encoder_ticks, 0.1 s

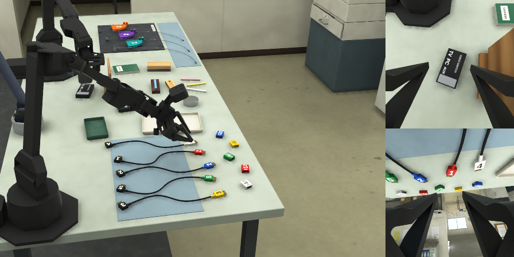R joints 36 12 119 -79 26 106, 496 -260 78, 76 3 -65, 1 100 5, 40. L joints 68 13 107 -8 93 -17, 186 227 88, -9 56 -82, 100 7 -6, 66. Camera 245 -1494 827, 18 85 -50, 98 -20 2
2458,2189,3399,1147,2339,3250,40,2822,2196,3268,1963,3112,1850,66

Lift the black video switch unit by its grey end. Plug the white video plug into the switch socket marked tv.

2502,2232,3375,1067,2335,3291,40,2880,2240,3258,1917,3094,1827,66
